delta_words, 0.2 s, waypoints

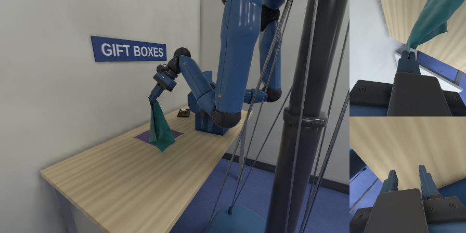R 173 369 894, -7 100 -5, -59 0 81, 44. L -108 146 740, -63 77 -1, 60 48 -64, 2. Base. Camera 471, -1 31 95, 100 4 0

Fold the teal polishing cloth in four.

R left 1 tipaway 0 L left 11 up 24 away 8 tipleft 6 close 2 B500500500
